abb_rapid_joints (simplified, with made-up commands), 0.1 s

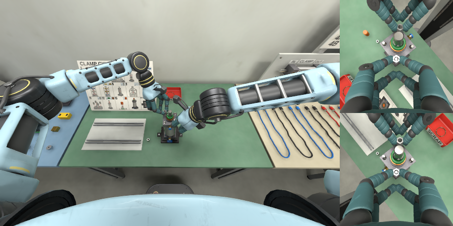R joints 112 42 -117 135 -106 51 -42, 377 -38 193, 28 34 -90, 78 -63 0, 7, tips 18 -12 130, 19 12 130, -19 5 127, -19 -6 128. L joints 85 31 -89 87 112 -81 15, 449 38 191, -29 -35 -89, -77 64 0, 7, tips 19 11 130, 19 -12 131, -19 -5 128, -19 5 128. Torso joints 779. Base. Head 0 54. Camera 126 0 619, 58 0 -81, 0 -100 0
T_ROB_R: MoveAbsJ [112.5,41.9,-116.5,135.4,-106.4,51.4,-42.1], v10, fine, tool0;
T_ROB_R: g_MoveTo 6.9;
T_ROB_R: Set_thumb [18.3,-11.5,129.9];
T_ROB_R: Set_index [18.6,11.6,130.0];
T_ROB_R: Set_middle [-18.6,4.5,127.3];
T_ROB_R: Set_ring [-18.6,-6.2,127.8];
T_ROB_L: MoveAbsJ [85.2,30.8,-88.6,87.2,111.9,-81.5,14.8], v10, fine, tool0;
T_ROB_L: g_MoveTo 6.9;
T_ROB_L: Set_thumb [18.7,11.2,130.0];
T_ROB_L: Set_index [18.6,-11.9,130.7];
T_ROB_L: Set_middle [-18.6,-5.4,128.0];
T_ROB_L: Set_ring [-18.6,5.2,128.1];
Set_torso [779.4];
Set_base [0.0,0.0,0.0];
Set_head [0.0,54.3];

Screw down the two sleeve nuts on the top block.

T_ROB_R: MoveAbsJ [110.1,28.4,-111.8,135.7,-114.4,69.8,5.8], v600, fine, tool0;
T_ROB_R: g_MoveTo 0.0;
T_ROB_R: Set_thumb [18.1,2.7,123.8];
T_ROB_R: Set_index [18.6,-10.8,118.6];
T_ROB_R: Set_middle [-18.6,-11.5,117.8];
T_ROB_R: Set_ring [-18.6,9.2,118.7];
T_ROB_L: MoveAbsJ [86.4,15.4,-89.9,68.0,112.4,-97.1,-18.6], v800, fine, tool0;
T_ROB_L: g_MoveTo 0.0;
T_ROB_L: Set_thumb [18.5,-3.3,123.8];
T_ROB_L: Set_index [18.6,13.1,117.6];
T_ROB_L: Set_middle [-18.6,11.3,118.9];
T_ROB_L: Set_ring [-18.6,-11.5,118.9];
Set_base [0.1,0.0,0.0];
